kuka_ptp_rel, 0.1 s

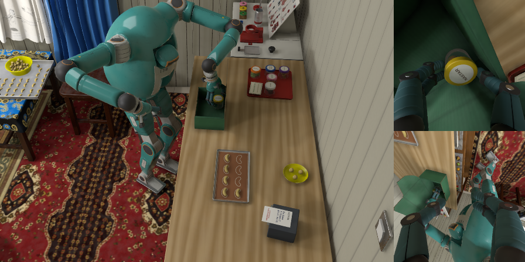R joints 108 114 -105 105 142 -78 145, 335 -381 252, -3 61 -79, -79 -50 -35, 52, tips 0 -35 146, 12 34 147, -12 34 147. L joints 83 37 -80 110 -114 90 169, 413 67 48, 18 14 -97, 19 97 18, 55, tips 0 39 145, 12 -35 146, -12 -32 146. Torso joints 475. Base. Camera 1277 -1428 1573, -39 58 -71, 83 55 0

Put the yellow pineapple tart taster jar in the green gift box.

R: GRIP(52.2)
L: PTP_REL {A1 0.06, A2 0.03, A3 0.08, A4 0.08, A5 0.11, A6 0.09, A7 0.02}
L: GRIP(58.4)
